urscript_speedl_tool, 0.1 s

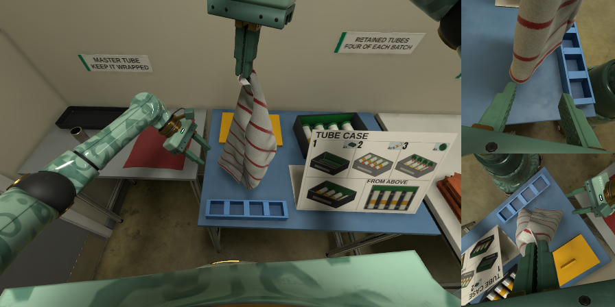R 23 179 309, -5 100 -8, -89 -1 46, 2. L -88 505 359, 64 74 -20, -29 -1 -96, 52. Base. Camera 679, 0 81 58, 100 0 0

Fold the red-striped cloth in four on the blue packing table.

speedl(in_tool([0.000, 0.000, 0.000, 0.00, 0.00, 0.00]), a=5) # right
rq_move(255) # right
speedl(in_tool([0.000, 0.000, 0.000, 0.00, 0.00, 0.00]), a=5) # left
rq_move(134) # left
set_base([0.000, 0.000, 0.00])
